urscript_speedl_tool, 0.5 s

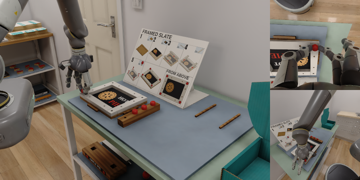R -264 499 1073, -3 100 3, -64 -4 77, 16, tips 0 -20 175, 30 94 177, 0 19 177, -30 95 176. Base. Camera 563, -2 43 90, 100 4 0

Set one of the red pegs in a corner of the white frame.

speedl(in_tool([0.001, 0.002, -0.033, 0.00, 0.00, 0.00]), a=5)
rq_move(218)
set_thumb([0.000, -0.059, 0.024])
set_index([0.000, 0.000, 0.000])
set_middle([0.000, 0.081, 0.042])
set_ring([0.000, 0.000, 0.000])
set_base([0.000, 0.000, 0.000])
